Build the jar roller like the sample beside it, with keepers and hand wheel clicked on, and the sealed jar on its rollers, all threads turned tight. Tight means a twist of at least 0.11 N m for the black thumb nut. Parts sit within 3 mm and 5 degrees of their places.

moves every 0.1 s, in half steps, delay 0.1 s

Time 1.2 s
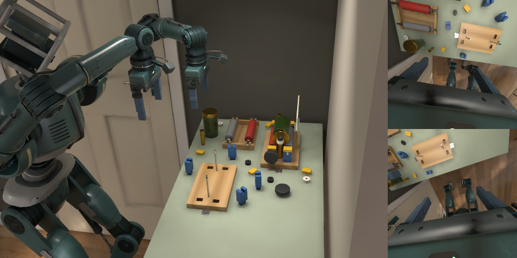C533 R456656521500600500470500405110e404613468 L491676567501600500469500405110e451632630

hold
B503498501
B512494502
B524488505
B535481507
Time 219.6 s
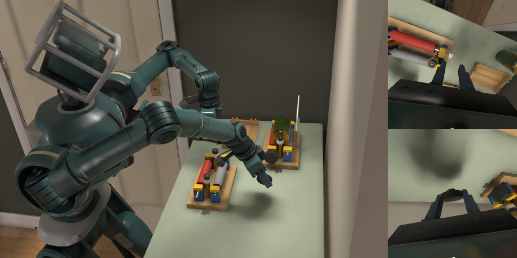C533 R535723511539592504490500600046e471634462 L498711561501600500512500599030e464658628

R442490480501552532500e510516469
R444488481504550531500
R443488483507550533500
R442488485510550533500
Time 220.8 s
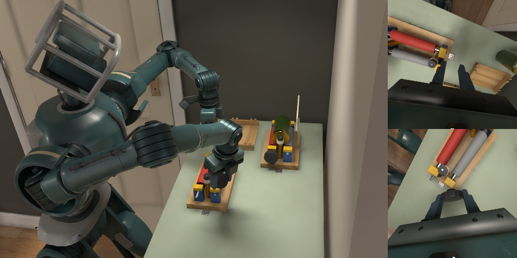C533 R500714503485596525585500553046e469631436 L498711561501600500512500599030e464658628

R454488493529550513500
R456492492529550509500
R457500491531550505500
R457512491530548503500
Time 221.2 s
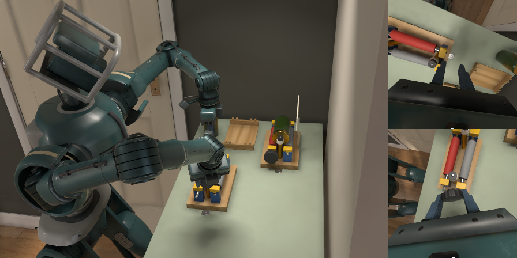C533 R489712501494585553599500512046e461628416 L498711561501600500512500599030e464658628

R461528493531548501500
R465548493528542499500
R476570494520532497500
R487576495511518497500
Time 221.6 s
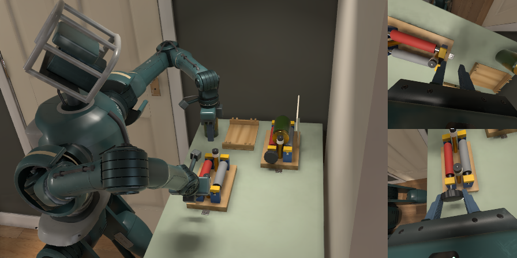C533 R481722500513572568598500480046e459629413 L498711561501600500512500599030e464658628

R495560497505508498500
R500536500
R500514500
hold
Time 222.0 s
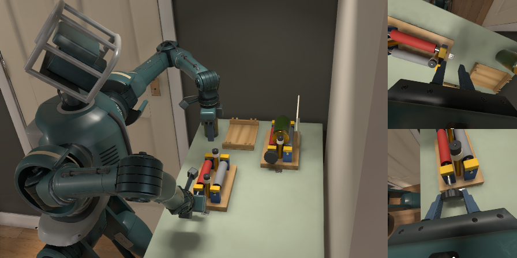C533 R481731499516571569597500477046e463635414 L498711561501600500512500599030e464658628

R500500500
hold
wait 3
R501496503501500498500
R501494507
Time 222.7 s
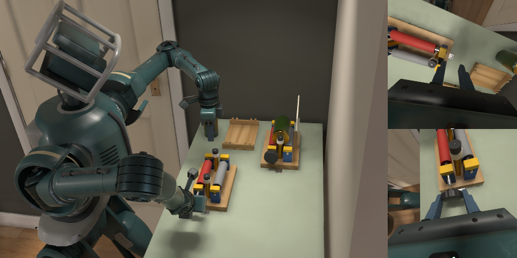C533 R481731500516571569597500477046e463635414 L498711561501600500512500599030e464658628

R501496510
R502498508
R502498508
R501500510502500501500
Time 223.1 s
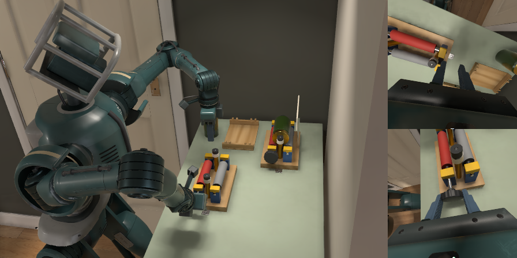C533 R481730501517570569597500477046e464634416 L498711561501600500512500599030e464658628

R503500511
R503500511
hold
hold
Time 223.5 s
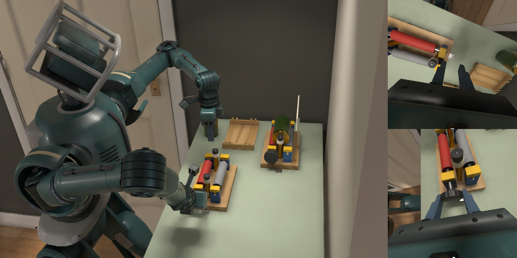C533 R482730503516570570597500477046e465635417 L498711561501600500512500599030e464658628

hold
R502500505
R502500508
R501500507
hold
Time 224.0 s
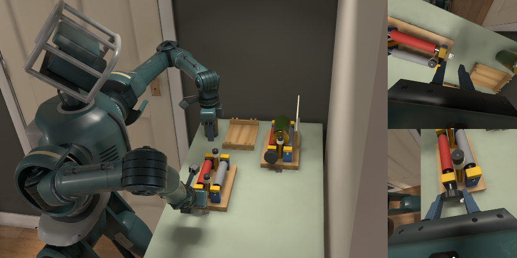C533 R482730504516570569597500477046e465635419 L498711561501600500512500599030e464658628

hold
hold
L498498495500492500500
L498496487500480500512
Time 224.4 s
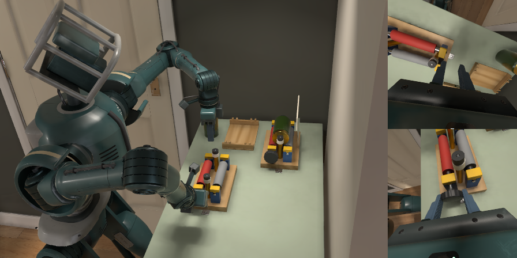C533 R482730505516570570597500477046e466634419 L498711561501600500512500599030e464658628

L494494478500464500500
L491496470500450500500
L488498467500442500500e527484480
L489500465500438500500e528480478
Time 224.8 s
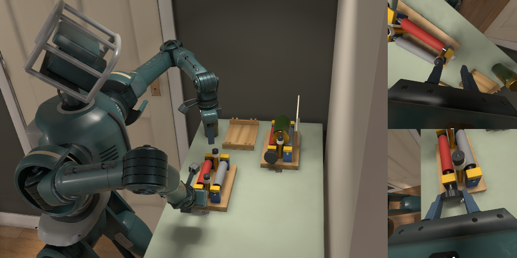C533 R482730505516570569597500477046e466634419 L496710555500600500476500597042e469656625

L489498465500438500500
L489500465500438500500
L488502464500438500500
L489506462500438500500
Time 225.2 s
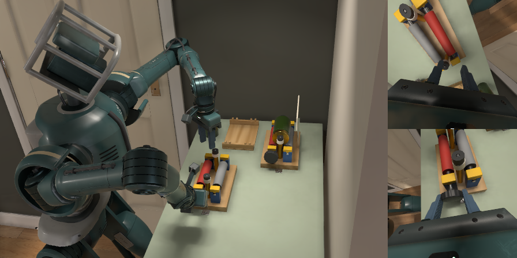C533 R482730505516570569597500477046e465634419 L494710548501600500439500579042e474654621

L490510463500438500500
L489514465500438500500
L488524467500440500500e528494474
L491534470500448500500e527498471
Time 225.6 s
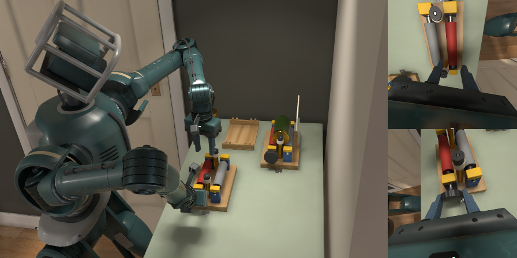C533 R482730505516570569597500477046e465634419 L492713540500600500410500544042e480652615

L494536481500464500500
L496532491500482500500
L499520497
hold
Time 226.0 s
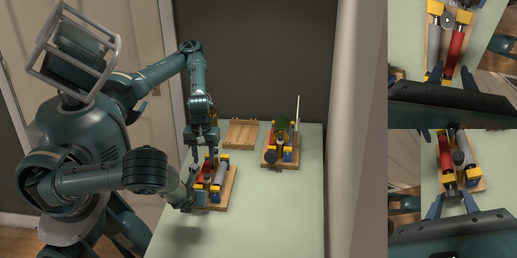C533 R482730505516570569597500477046e465634419 L490720536500600501403500523042e485653610

hold
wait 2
L500510500498500499500
L501522498
L501532498
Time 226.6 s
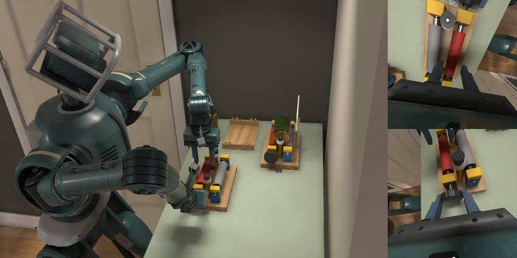C533 R482730505516570570597500477046e465634419 L491721536501600500403501523042e485654610

L502536501501500498500
L502532501
L500526500
L500518500
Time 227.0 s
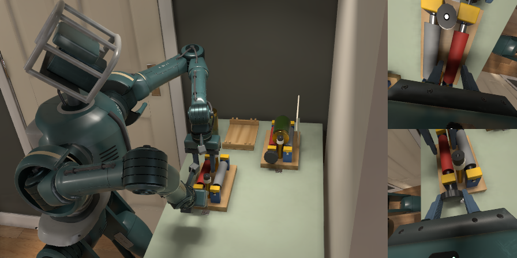C533 R482730505516570569597500477046e465634419 L491728536501600500403501523042e486657610

L500512500
hold
hold
L500500500500500500460
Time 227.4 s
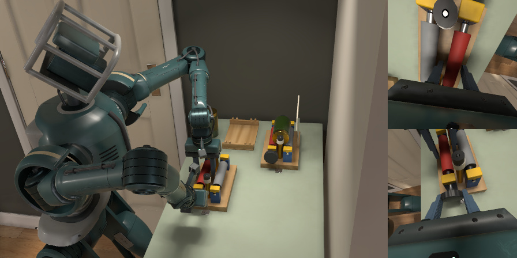C533 R482730505516570569597500477046e465634419 L491731536501600500403501523042e487658609

L500500500500500500460
L500500500500500500460
hold
R502500501
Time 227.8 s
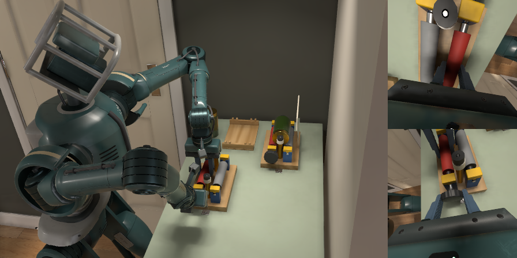C533 R482730505516570570597500477046e465634419 L491731536501600500403501523029e487658609

R503500506 L497500496
R502502513 L498500492
R503504515 L497500489
R506504519 L496500486
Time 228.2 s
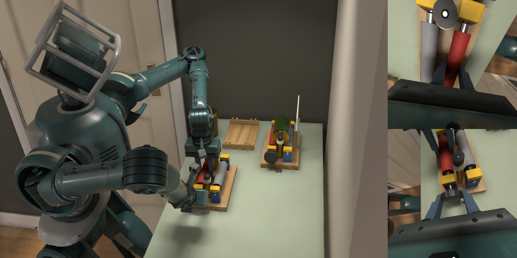C533 R482730505516570569597500477046e466634420 L491731536502600501403501523029e487658609

R505506521 L497500485
R506508523 L496500482
hold
R505506521
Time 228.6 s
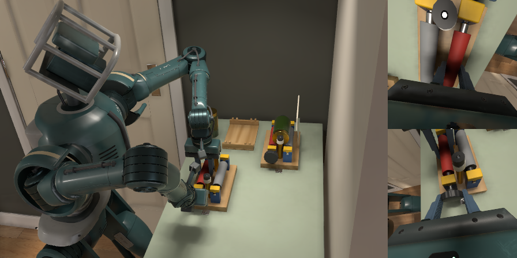C533 R482730505516571569597500477047e466634421 L491731536502600502403501523029e487658608

R503504515 L498500487
R501502510 L500500491
R502502505 L498500495
R501500503 L500500496
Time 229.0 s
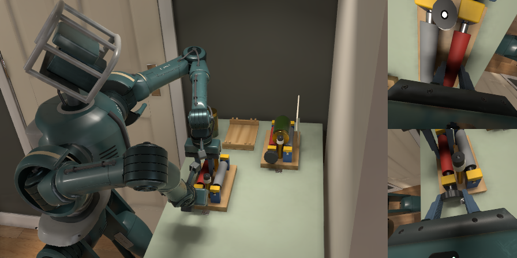C533 R482730505516571569597500477046e466634421 L491731536502600502403501523029e487658608

hold
hold
R499500502 L499498497
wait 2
R500500500
R499500497 L500498500
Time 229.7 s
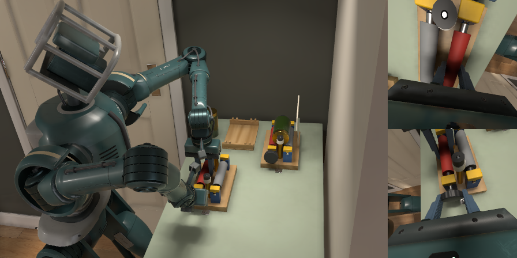C533 R482730505516571569597500477046e466634420 L491731536502600501403501523029e487658608

hold
hold
hold
R500502500
R501502503500500500512 L500500500497500501510
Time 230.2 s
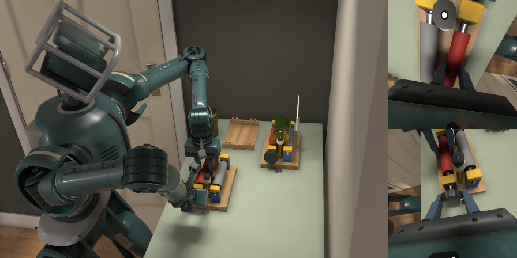C533 R482730505516570569597500477046e466634420 L491731536502600501403501523029e487659609

hold
hold
hold
R500496500 L500498500
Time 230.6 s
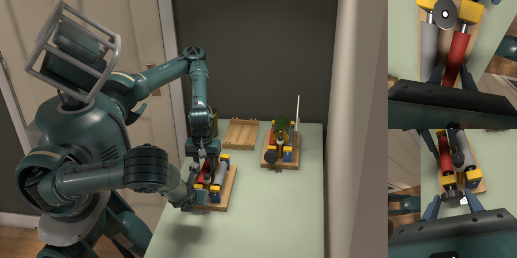C533 R482730506516570569597500477058e466634420 L491731536501600500403501523039e486659609

R500482500 L500484500e498488499
R499464497 L499466502e493478508
R501442482490500501500 L498438508497496501500e481474519
R501428460479500505500 L499418520495490502540e463476539
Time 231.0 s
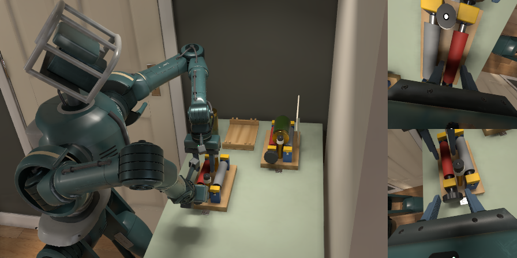C533 R482725505516571569597500477058e464631419 L491726536501600499403501523039e486656610

R499442429463502510500 L494420545487482502540e430490567
R501466401448500513500 L490436565480472503540
R501480389440500515500e441424541 L489460583474464502533
R501484385440500515500e455442546 L489482592472462501500
